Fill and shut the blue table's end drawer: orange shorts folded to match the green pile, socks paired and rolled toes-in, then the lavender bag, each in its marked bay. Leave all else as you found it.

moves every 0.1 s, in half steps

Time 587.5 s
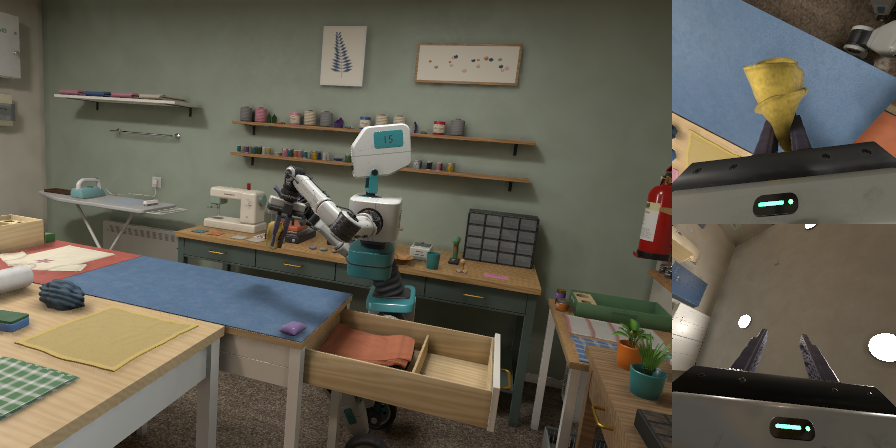C510 R437556805442434454581448472060e534647850 L450601670480598495595521523016e510570626

B494500500
B496500500
B498500500
B499500501
B500500506
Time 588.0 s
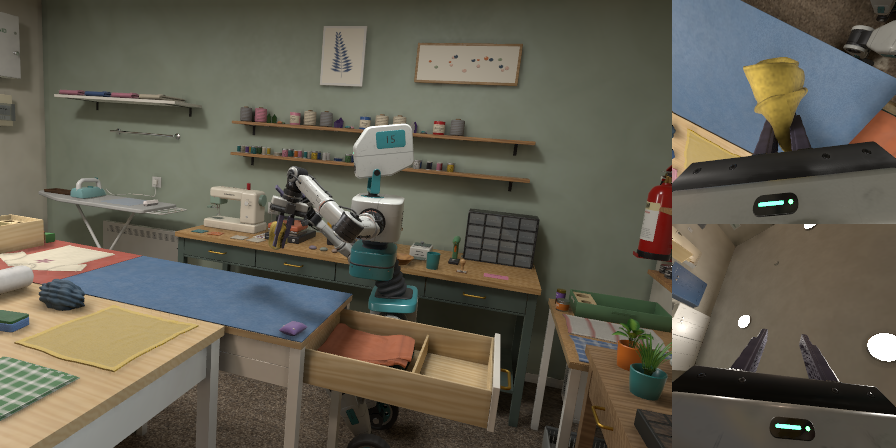C510 R439556804442434453581448472060e536647850 L452601670480598495595521523016e512570625

B500500515
B500500526
R500498498 L500500498 B500500535
B500500544
R499500498 L502500499 B500500553
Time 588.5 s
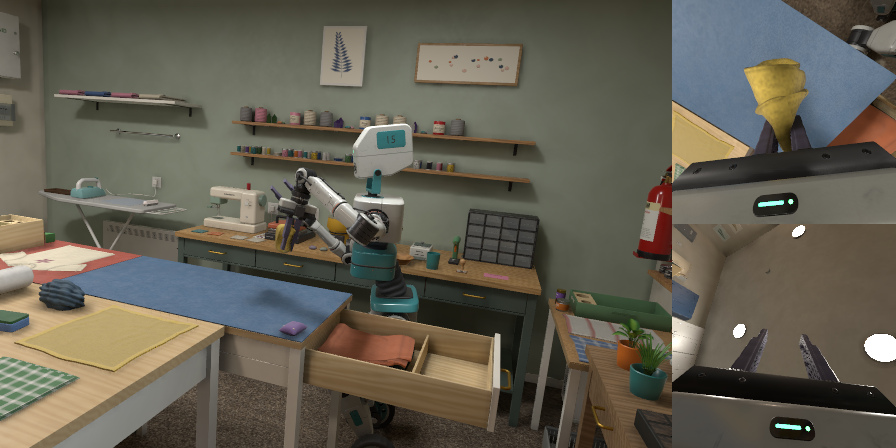C510 R434556790447433447584448482060e525647846 L462601658480598493592521534017e527570621

B500500560
R500500498 L500500498500498500500 B500500565
B500500570
B500500574
L502500500 B500500577
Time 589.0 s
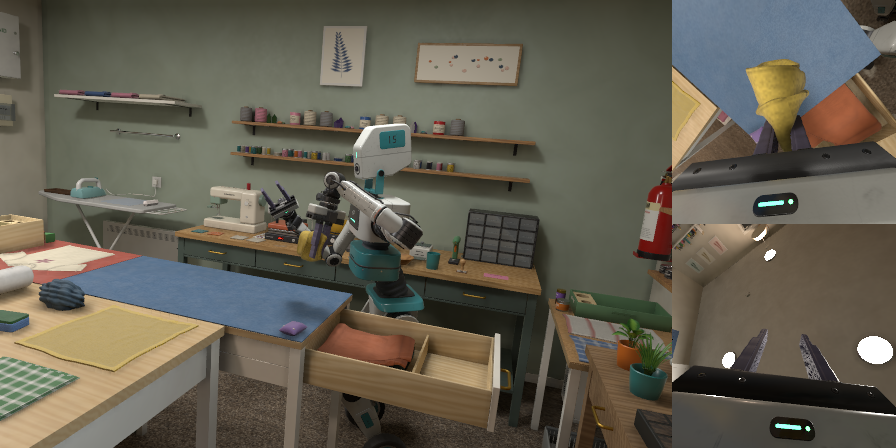C510 R429556756463433435586448504060e503647834 L491601636483598488580521557016e563570617

L502500500500500500505 B500500578
R500500500 B500500577
B500500575
B500500572
B500500568
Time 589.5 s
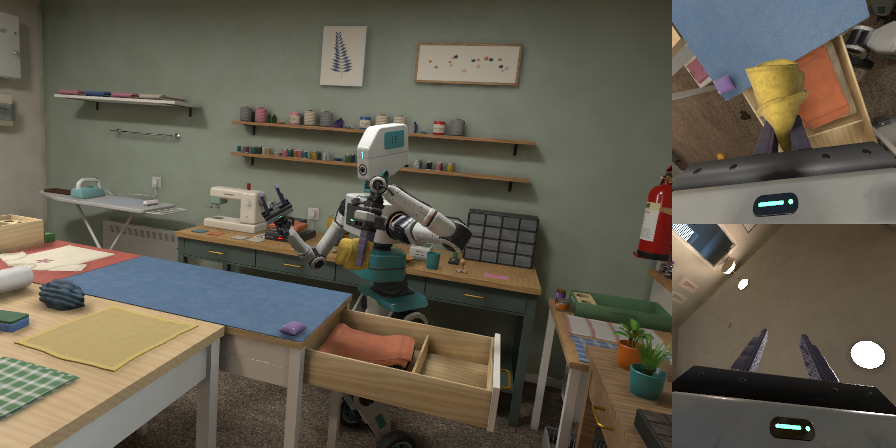C510 R435556718483433427581448529060e482647814 L529601621487598483560521578016e604571624

B500500562
L498500500500500498505 B500500555
R500500502 B500500547
B500500539
B500500530
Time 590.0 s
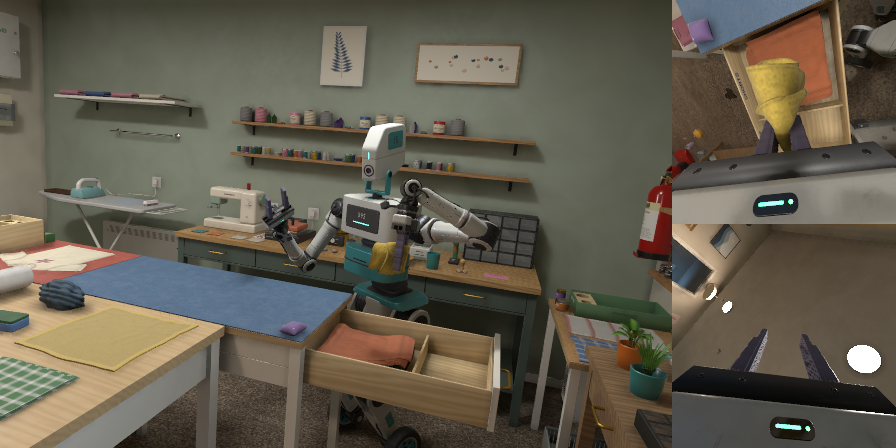C510 R445556694498433425573448544060e472647798 L557601618491598482543521588016e629570636

B500500520
L498498501 B500500510
R497500503
L498500500
hold
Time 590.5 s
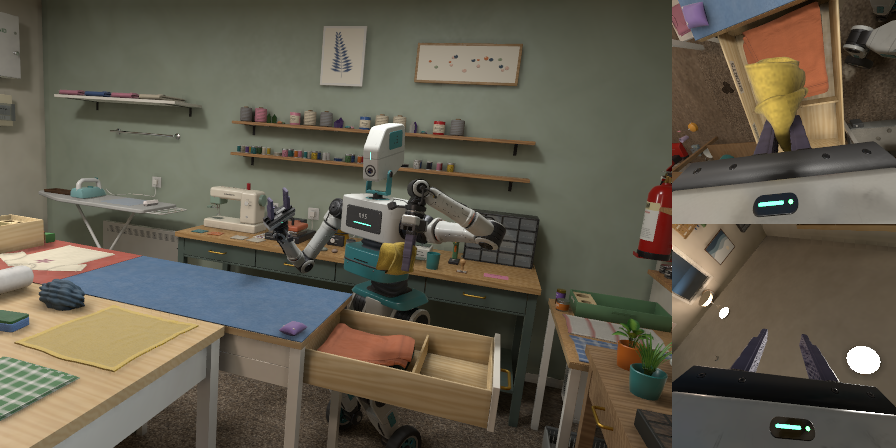C510 R447555690501433425571448547060e470647795 L562601618492598481539521590016e633570639

hold
hold
hold
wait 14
L510504492
L523510483498498501500
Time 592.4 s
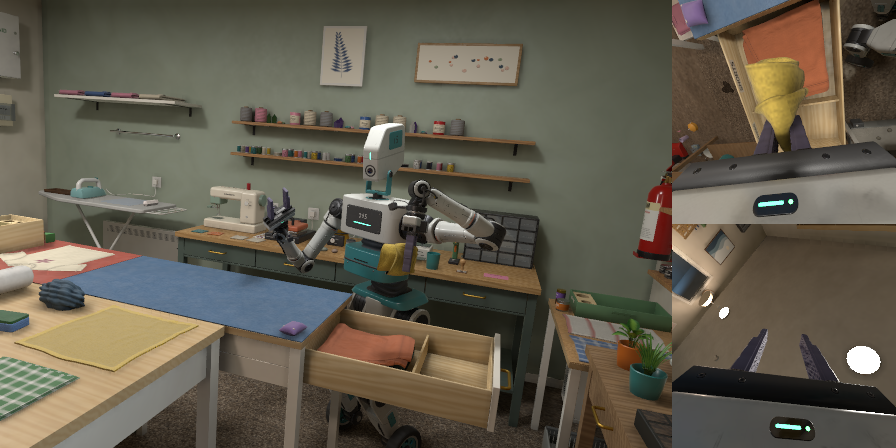C510 R447556690501433425571448547060e470647795 L563601617492598481539521590016e634571639

L535518474495498503500
L545524470494498500500
L553530462494498500500
L558536457493496502500
L560542457493496504500
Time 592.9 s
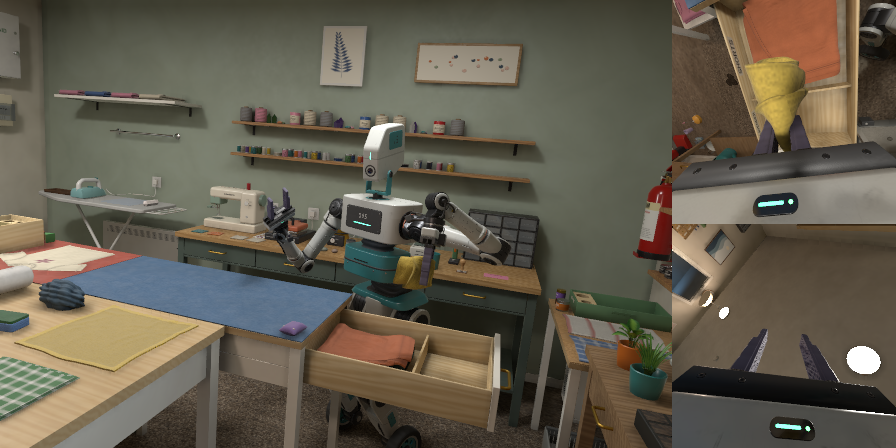C510 R447556690501434425571448547060e470647795 L577610607490596475537527589016e642585645

L557544461491496502500
L553546462491496502500e532538543
L548548465491498502500e535524548
L545550468491498502500e533528550
L540552471491496504500
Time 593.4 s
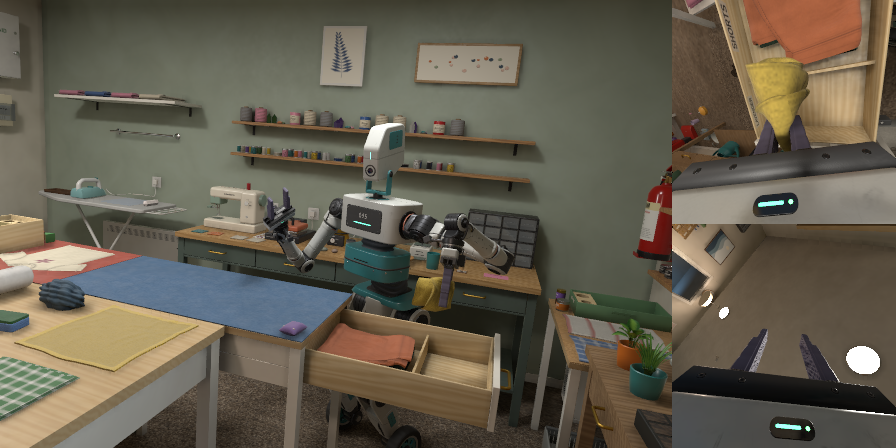C510 R447555690501434425571448547060e470647795 L591624597488594468534534588016e651596657

L537554474491496504500
L533554477491496502500
L528556480491498502500
L525558484491498504500e512530542
L522564485491498504500e508532541
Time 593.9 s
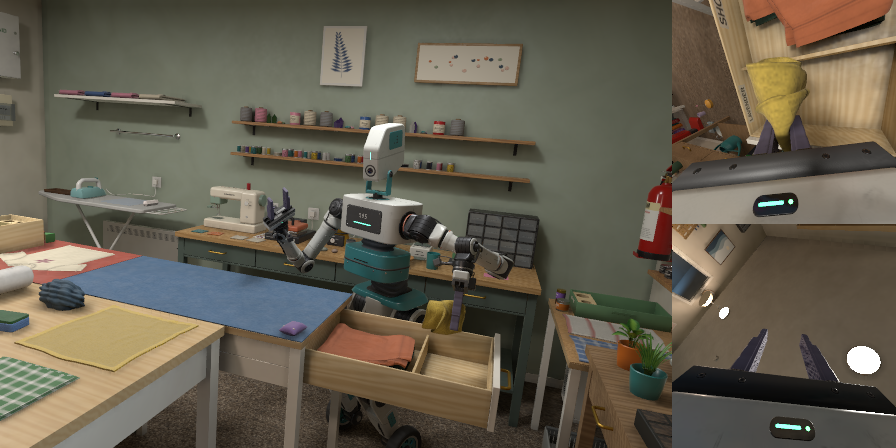C510 R447556690501434425571448547060e470647795 L599640591486591460530542585016e656603669

L518566486491500502500e507528539
L517570488493500502505e507522537
L515572489493500504500e505522536
L512566493493500502500e502520532
L507554496493500502500e500518525
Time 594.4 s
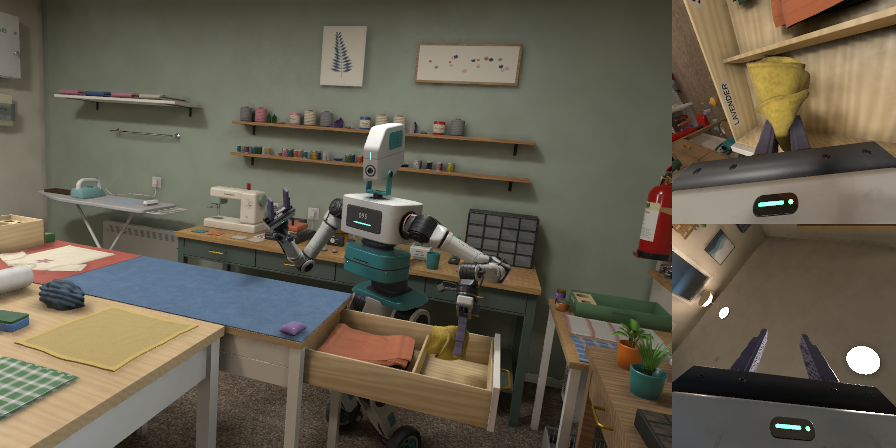C510 R447555690501434425571448547060e470647795 L603658588484588455530548583016e657610679

L503542497e500514516
L502530499498498501500
L500516500
hold
hold
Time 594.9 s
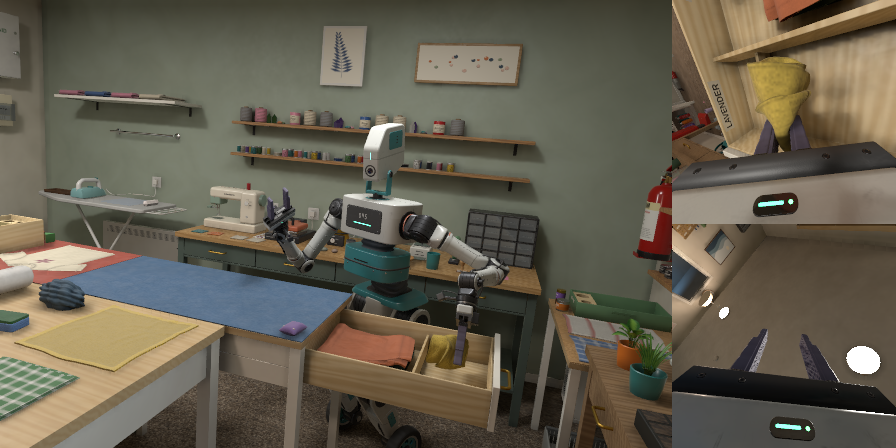C510 R447555690501434425571448547060e470647795 L604665588484587453529550582016e657612681

hold
hold
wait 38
L500502500
L500506500
L500510498
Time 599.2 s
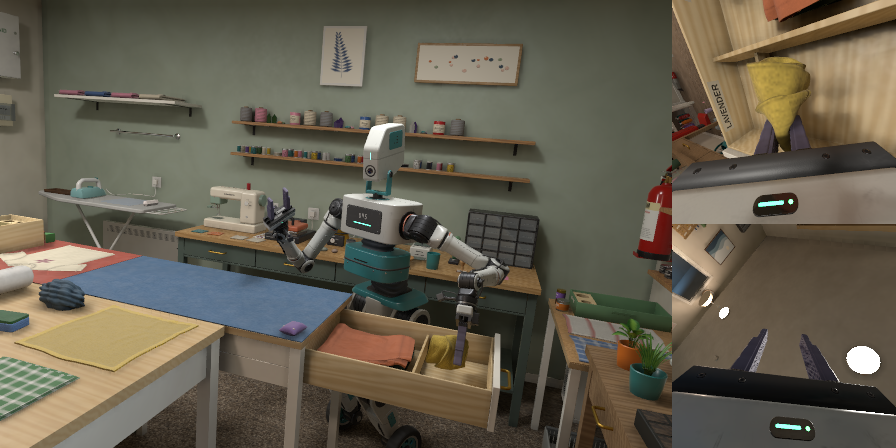C510 R447555690501434425571448547060e470647795 L604665588484587453529550582016e657612681

L500510498
L500510498
L500510500
L498510500500502500500
L500510500
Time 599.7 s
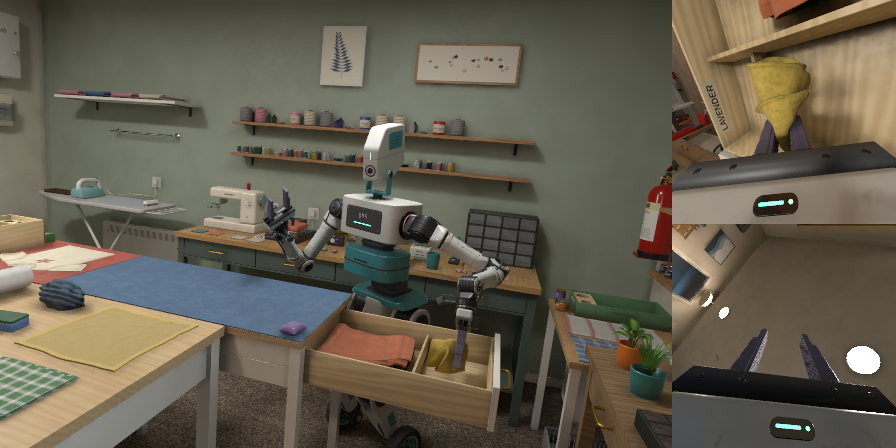C510 R447555690501434425571448547060e470647795 L604668587483587453529550582016e657612681

L500510498e497508503
L500512498
L500512500
L500510500
L500510500
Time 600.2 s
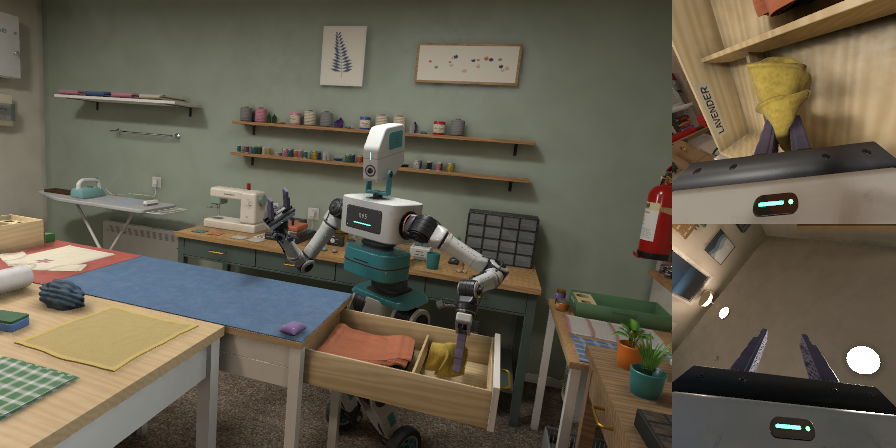C510 R447555690501434425571448547060e470647795 L604671587483587453530550582016e657613681

L499512498
L499512498
L498510500
L500510500
L500510498
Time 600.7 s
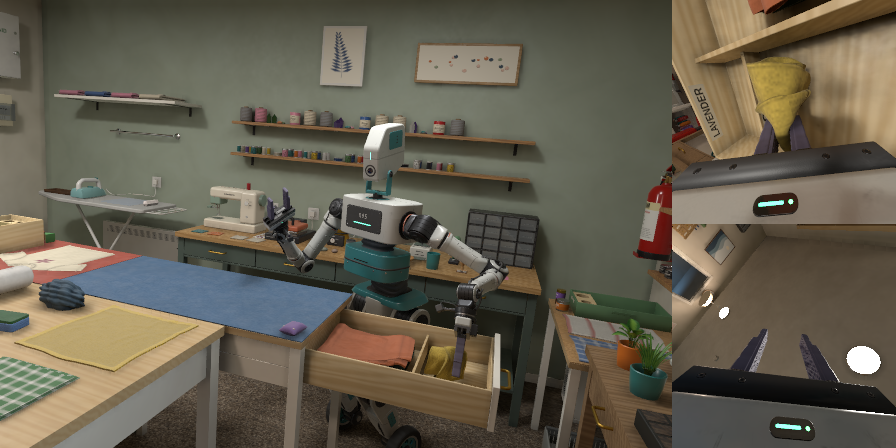C510 R447556690501434425571448547060e470647795 L604675587483587453529550582016e657613681

L500510498
L500510500
L500510500e497510503
L499510498
L498506500
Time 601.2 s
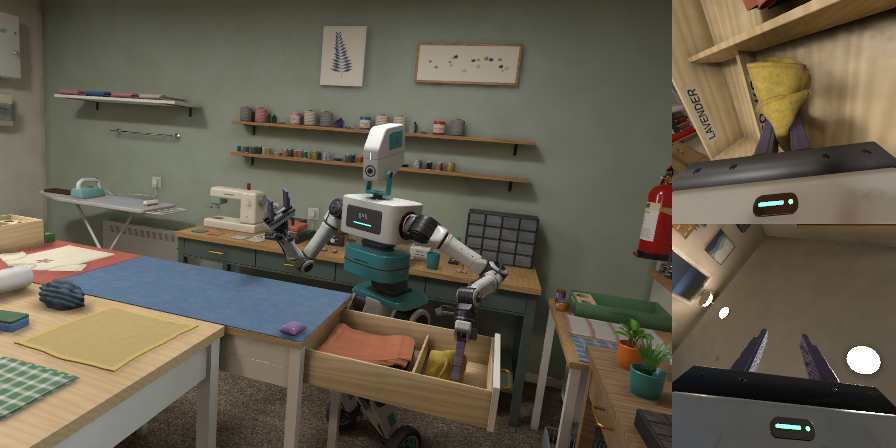C510 R447556690501434425571448547060e470647795 L603677586483587453529550582016e656615681

L500502500
hold
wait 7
L500500500500500500510
L500500500498500500518
hold
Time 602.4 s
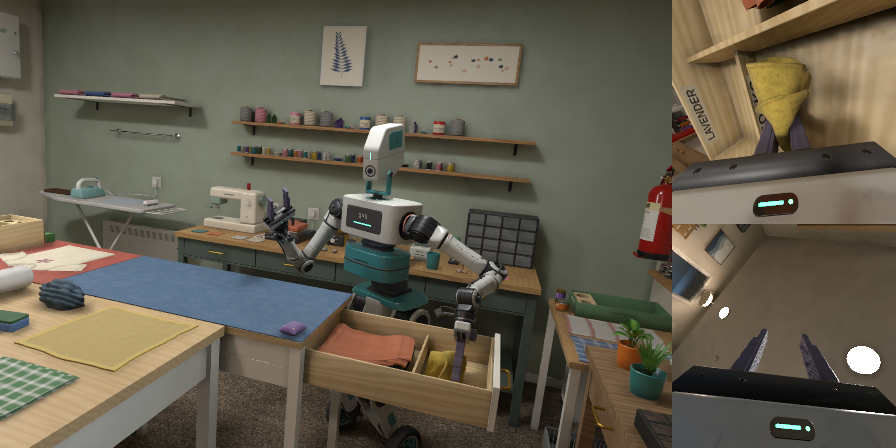C510 R447556690501434425571448547060e470647795 L603678586483587453530550581016e656615681

L499498498500500502527
L499496498
L499494498500500500510
L500494500
L500494500500500500510
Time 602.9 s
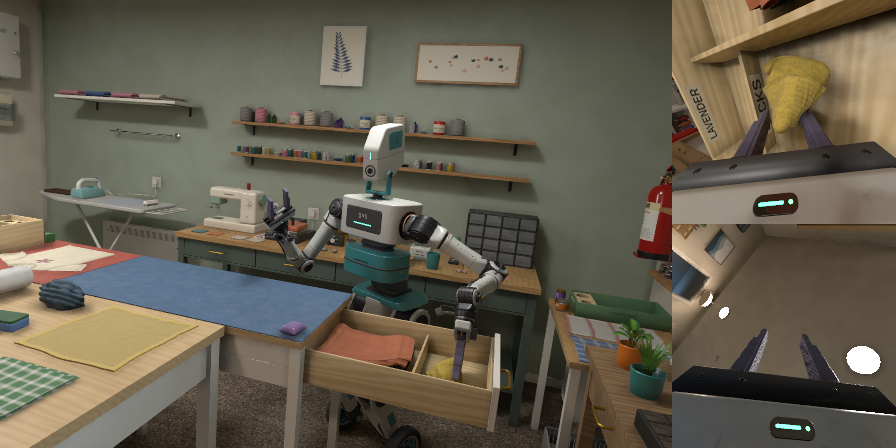C510 R447556690501434425571448547060e470647795 L603677586483586453529550581052e656614681

L500494502
L501494504500500500510
L503494505
L503494505
L501496504
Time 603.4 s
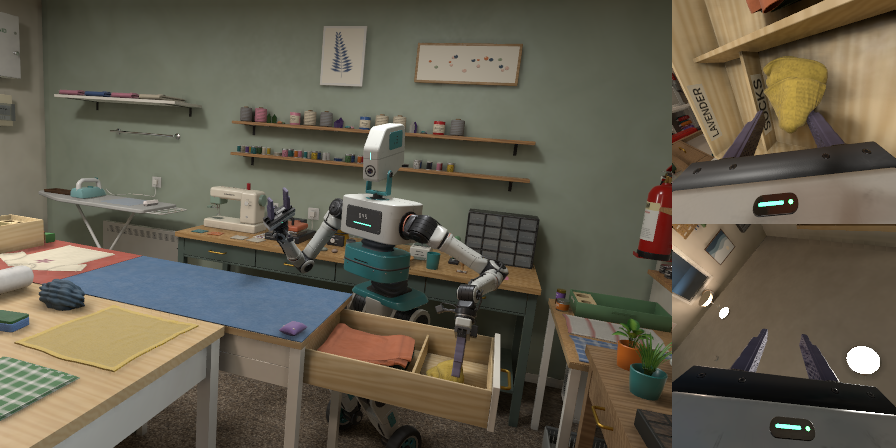C510 R447555690501434425571448547060e470647795 L604675587483586453529550581072e657614682

L501496504
hold
hold
hold
L500500500500498500509
L501502504500498500520
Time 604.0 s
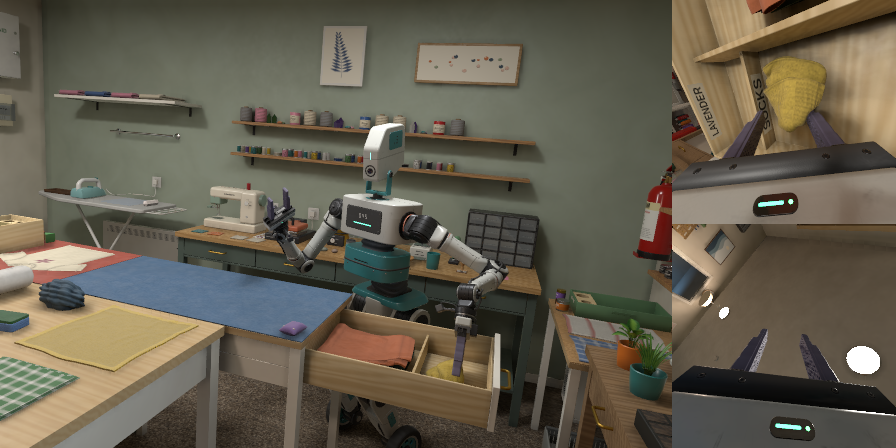C510 R447555690501433425571448547060e470647795 L604674587483586453529550582072e657614682

L502500509
L503496511500500500520e505490505
L505494512e509482506
L507494514500500500506e510480509
L506496518e512480511
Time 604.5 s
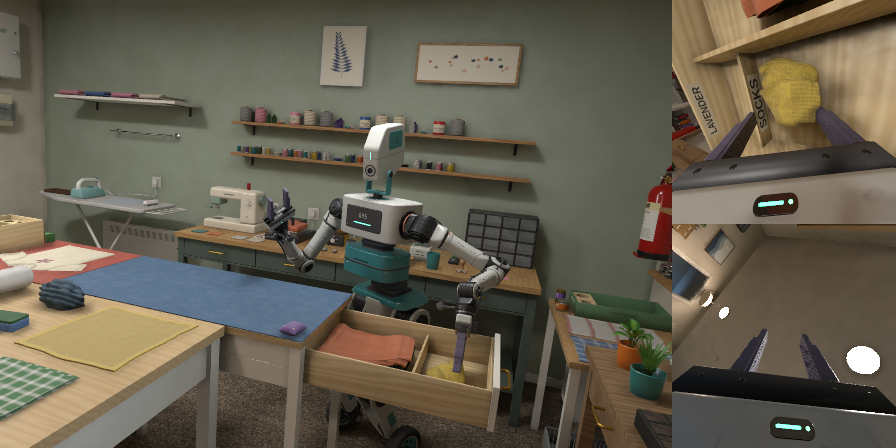C510 R447555690501434425571448547060e470647795 L605673591484587453529550582105e659611684

L507496520e511482513
L507496520e510484517
L507496520e509482515
L508498518e509480513
L506500516500500500503e508482510
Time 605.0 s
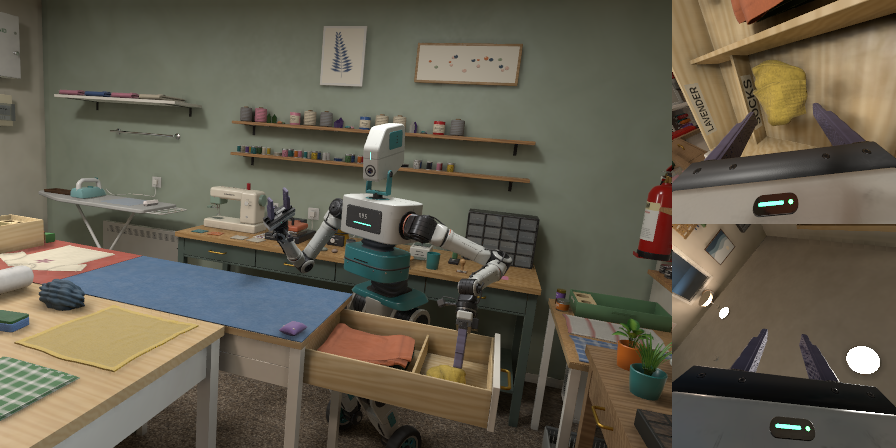C510 R447556690501433425571448547060e470647795 L607673596484586453529550582105e662605689

L503500513e507482506
L502500509e506482501
Le502490499
hold
hold
L500500500
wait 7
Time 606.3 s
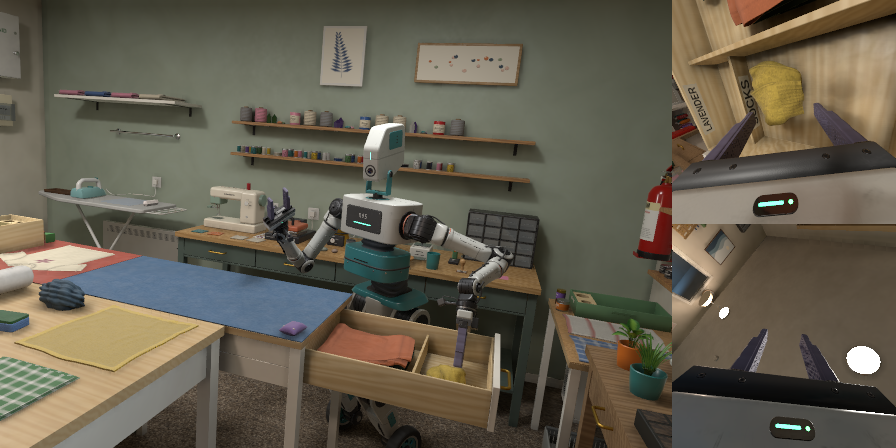C510 R447555690501434425571448547060e470647795 L608673598484586453529550582108e663602690

L500488500504496499500e503482486
L500474502507492498500e506464477
L499462504511488497500e502472474
L497456503513484497500
L497460503515480498500
